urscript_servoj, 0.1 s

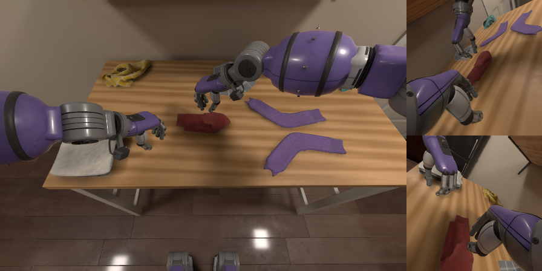R joints 107 33 -100 91 85 -38 -6, 539 -13 884, 1 1 -100, 45 89 1, 13, tips 15 33 124, 21 61 126, 4 61 125, -13 61 122. L joints 108 64 -113 128 37 -41 52, 420 150 862, 1 -1 -100, -82 57 -1, 32, tips 15 -23 124, 21 -70 125, 4 -70 125, -13 -70 121. Torso joints 438. Base. Head 0 57. Camera 154 0 1307, 54 0 -84, 0 -100 0
servoj([1.8592, 0.5753, -1.7479, 1.5832, 1.4911, -0.6588, -0.1000]) # right
rq_move(219) # right
set_thumb([0.015, 0.033, 0.124]) # right
set_index([0.021, 0.061, 0.126]) # right
set_middle([0.004, 0.061, 0.125]) # right
set_ring([-0.013, 0.061, 0.122]) # right
servoj([1.8773, 1.1170, -1.9718, 2.2343, 0.6449, -0.7140, 0.9138]) # left
rq_move(171) # left
set_thumb([0.015, -0.023, 0.124]) # left
set_index([0.021, -0.070, 0.125]) # left
set_middle([0.004, -0.070, 0.125]) # left
set_ring([-0.013, -0.070, 0.121]) # left
set_torso([0.438])
set_base([0.000, 0.000, 0.0000])
set_head([-0.0012, 0.9986])

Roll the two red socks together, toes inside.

servoj([1.8015, 0.6924, -1.7161, 1.6679, 1.4840, -0.5350, -0.1496]) # right
rq_move(220) # right
set_thumb([0.015, 0.032, 0.124]) # right
set_thumb([0.015, -0.024, 0.124]) # left
set_base([0.000, 0.000, -0.0001])
